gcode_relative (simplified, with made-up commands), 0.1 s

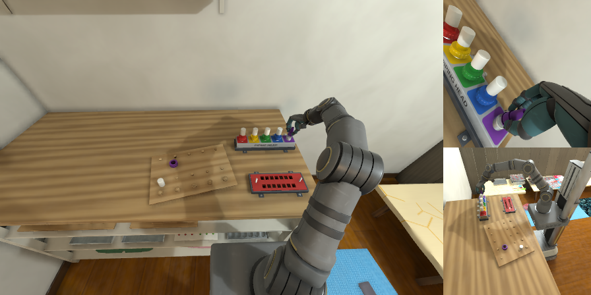R 596 -182 90, 3 2 -100, 96 27 3, 13, tips 12 25 104, 20 50 105, 5 51 105. Base. Camera 21 156 583, 70 -2 -72, -3 -100 0

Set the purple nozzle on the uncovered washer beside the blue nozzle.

G91 G1 X0.1 Y0.0 Z-2.6 A0.0 B0.0 C0.0 S0.0
